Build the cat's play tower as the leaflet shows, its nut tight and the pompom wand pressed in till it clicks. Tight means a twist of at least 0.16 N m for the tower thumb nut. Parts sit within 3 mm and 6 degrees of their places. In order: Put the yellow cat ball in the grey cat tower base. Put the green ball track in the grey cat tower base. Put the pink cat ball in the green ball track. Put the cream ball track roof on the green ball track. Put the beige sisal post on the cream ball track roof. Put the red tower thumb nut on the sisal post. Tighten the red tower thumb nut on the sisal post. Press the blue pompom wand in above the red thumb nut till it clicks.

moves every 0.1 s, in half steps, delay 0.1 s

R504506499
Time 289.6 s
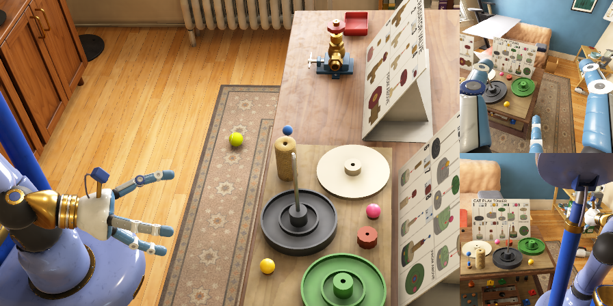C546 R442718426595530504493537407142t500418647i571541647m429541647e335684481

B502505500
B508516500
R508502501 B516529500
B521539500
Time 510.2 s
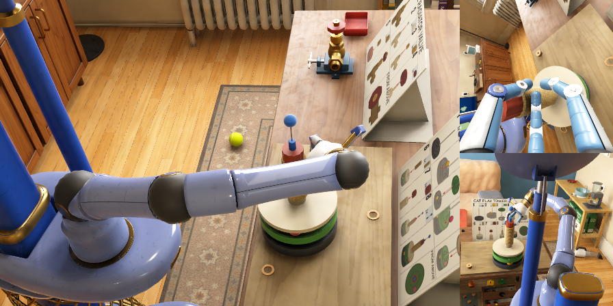C546 R514764497480564574520577439015t500484647i513508647m487507646e451723438

R506500497
R504500497
hold
R504500499
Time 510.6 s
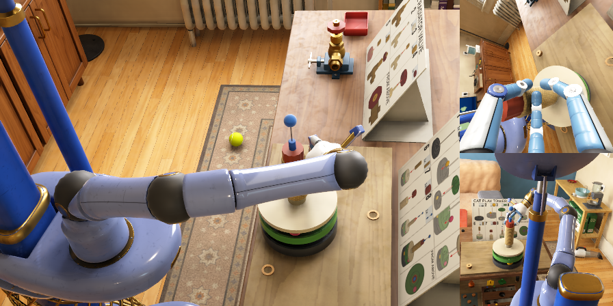C546 R514764497480564574520577439014t500484647i513508647m488508646e450723437

R504500499m498500501
R504500499
R504500499m496500502
R504500499
R502500500m494499502
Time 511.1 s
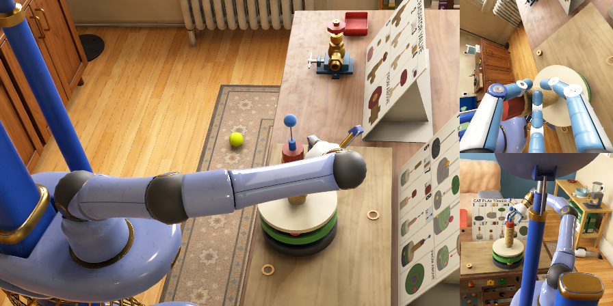C546 R513764497480564574520577439014t500484647i513508647m490508646e450722437

R506502499
Rm492499502
Rm491499502
hold
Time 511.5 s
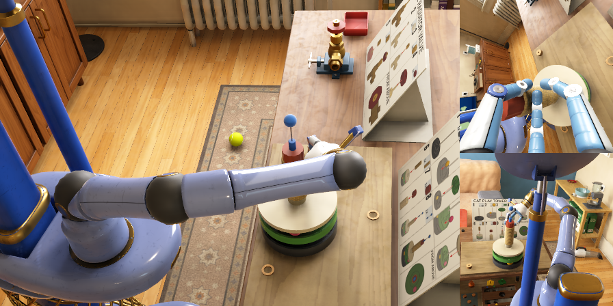C546 R513765497480564574520577439013t500484647i513508647m490507646e450722437

Rm491500503
Rm490500503
R504498501
R502498502m489500503
R498498500
Rm488499503
R502500500
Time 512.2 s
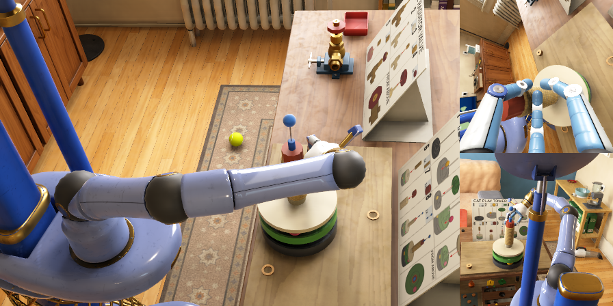C546 R513764497480564574520576439014t500484647i513508647m490508646e449722437

R506502499m487499504
R508502501m486499504
hold
Rm486499504
